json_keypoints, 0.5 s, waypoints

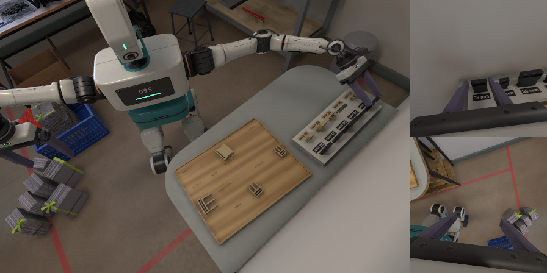R 330 -350 232, 0 0 -100, 0 -100 0, 128. L 333 878 75, 78 39 -49, 45 -89 0, 59. Base. Camera 746 157 833, -50 2 -87, 23 97 -11
{"right": {"points": [330.2, -350.1, 352.0, 330.1, -276.0, 232.0, 330.1, -424.0, 231.9]}, "left": {"points": [239.3, 830.8, 134.0, 350.5, 842.9, 75.1, 314.8, 913.4, 75.4]}, "base": [0.0, 0.0, 0.000]}

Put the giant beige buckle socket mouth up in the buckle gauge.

{"right": {"points": [330.2, -350.1, 351.8, 330.1, -276.0, 231.9, 330.0, -424.0, 231.8]}, "left": {"points": [235.9, 827.2, 142.2, 345.3, 842.2, 82.7, 312.1, 907.2, 82.8]}}
